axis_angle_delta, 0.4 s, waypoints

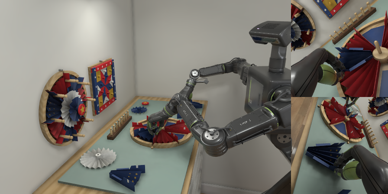R 366 -443 904, 0 -1 -100, 63 78 0, 0, tips 15 40 125, 24 54 126, 6 54 126, -10 40 66, -22 39 59. L 565 -39 922, 12 -1 -99, -97 23 -12, 0, tips 15 -39 124, 24 -51 125, 6 -51 125, -10 -43 56, -22 -41 51. Base. Camera 525 1134 1511, 7 -95 -32, -100 -6 -3

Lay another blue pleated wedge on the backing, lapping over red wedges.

right position: 0.0 0.0 0.0; rotation: 0.28 -0.02 -0.96 0.7; thumb: 0.2 1.5 -0.6; index: -0.2 -0.6 -0.3; middle: -0.1 -0.6 -0.4; ring: 0.0 0.0 -0.3; little: 0.1 0.0 -0.2
left position: 0.0 -0.1 0.0; rotation: 0.28 0.93 -0.22 0.5; gripper: 1.2; thumb: 0.1 0.9 0.0; index: 0.0 -1.1 0.0; middle: 0.1 -1.1 0.0; ring: 0.0 0.2 0.2; little: 0.0 0.1 0.1
base: 0.0 0.0 0.0
